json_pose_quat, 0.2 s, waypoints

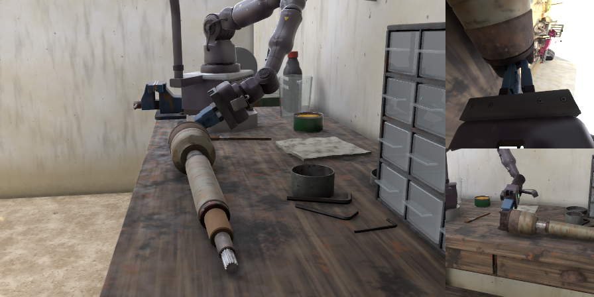R 141 -400 975, -74 -45 -50, -37 -34 86, 9. Camera 626 -1290 1169, -42 87 -25, 90 43 -2
{"arm": {"position": [0.141, -0.400, 0.975], "rotation": [0.425, 0.775, -0.387, -0.265], "gripper": 0.009}}

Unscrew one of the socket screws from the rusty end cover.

{"arm": {"position": [0.141, -0.400, 0.974], "rotation": [0.421, 0.777, -0.385, -0.268], "gripper": 0.000}}
